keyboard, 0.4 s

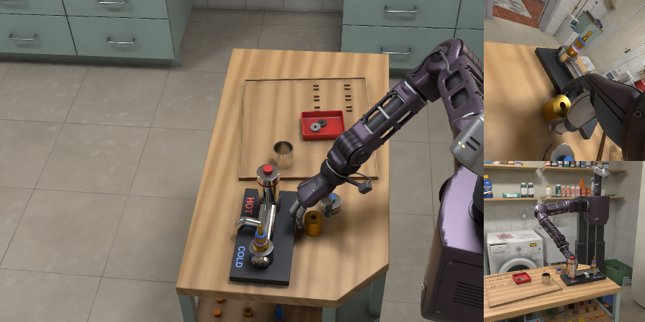R 88 1275 1054, 0 100 0, -95 0 -32, 56, tips 12 5 104, 20 74 105, 5 74 105, -8 33 55, -18 32 50. Base. Camera 1319, -4 72 70, 100 6 0

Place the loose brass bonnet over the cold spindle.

> f7
